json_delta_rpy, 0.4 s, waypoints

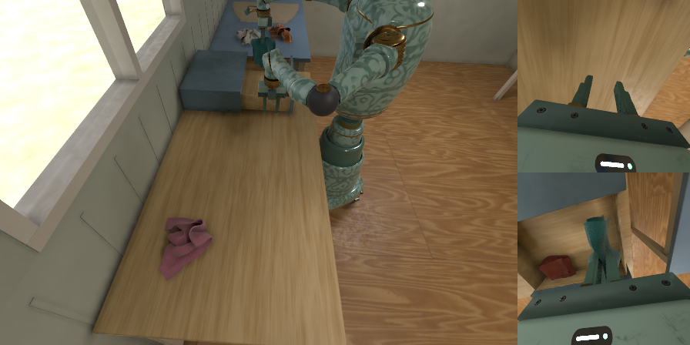R 497 -307 220, -1 0 -100, 0 -100 0, 10. L 430 214 157, 0 0 -100, -100 -2 0, 40. Base. Camera 432 1104 813, 3 -63 -77, -100 -7 2

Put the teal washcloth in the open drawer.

{"right": {"position": {"x": -2.0, "y": -15.8, "z": -45.7}, "rotation": {"roll": -1.5, "pitch": -0.4, "yaw": 0.0}, "grip": 0.05}, "left": {"position": {"x": 0.0, "y": 0.2, "z": 0.0}}, "base": {"forward": 0.0, "left": -0.1, "turn_left": 0.0}}
